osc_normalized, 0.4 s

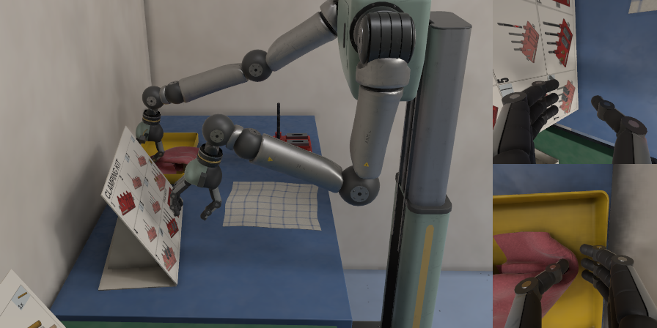R 752 -290 885, 20 -1 -98, 98 -1 20, 18, tips 0 -18 145, 23 17 147, 0 17 146, -23 17 147. L 520 215 986, 33 -1 -94, -94 1 -33, 50, tips 0 35 145, 23 -33 147, 0 -33 147, -23 -33 147. Base. Camera 313 1427 1699, 5 -90 -43, -100 -5 -2

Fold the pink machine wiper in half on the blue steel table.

[-0.006, 0.004, 0.184, 0.000, 0.000, 0.000, 0.68, 0.000, 0.000, 0.000, 0.000, 0.000, 0.000, 0.000, 0.000, 0.000, 0.000, 0.000, 0.000, 0.000, 0.000, 0.000, 0.000, 0.000, 0.000, 0.20, 0.000, 0.000, 0.000, 0.000, 0.000, 0.000, 0.000, 0.000, 0.000, 0.000, 0.000, 0.000, 0.000, 0.000, 0.000]
